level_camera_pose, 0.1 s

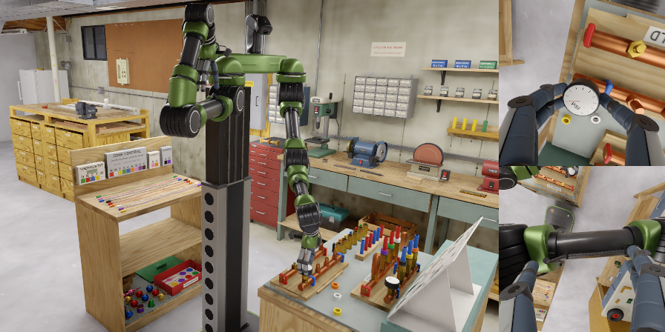R -139 90 1354, 0 100 0, -30 0 -95, 126, tips 0 -75 146, 12 74 147, -12 74 147. L 236 752 1280, -9 99 -14, 48 16 86, 43, tips 0 32 145, 12 -28 146, -12 -29 146. Base. Camera 1733, 1 27 96, 100 -3 0
R465523588500600500470500405126t500500500i500500500m500500500 L559688570491599486548516586043t500500500i500500500m500500500 B500500500

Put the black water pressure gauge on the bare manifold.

L559689570485599494589516542029t500483496i500513497m500511498
